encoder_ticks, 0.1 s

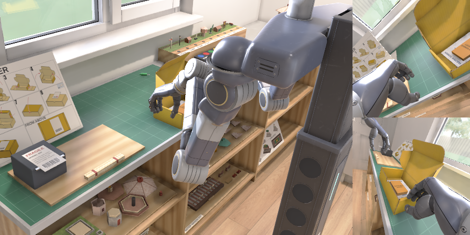R joints 47 32 -9 65 69 -106 -69, 463 -316 832, 0 50 -87, 62 68 39, 15, tips 15 32 124, 21 61 126, 4 62 125, -12 63 122, -27 65 109. L joints -6 20 -40 114 -17 -101 42, 423 19 884, 7 0 -100, -100 -4 -7, 41, tips 15 -19 125, 21 -75 126, 4 -75 126, -12 -76 122, -27 -77 110. Torso joints 547. Base. Camera -336 979 1572, 52 -69 -50, -78 -62 6
2587,2416,1951,2793,2828,839,1258,15,15,32,124,21,61,126,4,62,125,-12,63,122,-27,65,109,1983,2277,1594,3346,1853,901,2523,41,15,-19,125,21,-75,126,4,-75,126,-12,-76,122,-27,-77,110,547,0,0,2048

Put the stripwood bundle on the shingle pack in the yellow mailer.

2586,2411,1946,2789,2814,846,1254,12,15,32,124,21,55,124,4,62,125,-12,63,122,-27,65,109,2077,2222,1633,3396,1886,933,2408,41,15,-18,125,21,-75,126,4,-75,126,-13,-77,121,-27,-77,110,547,0,0,2048
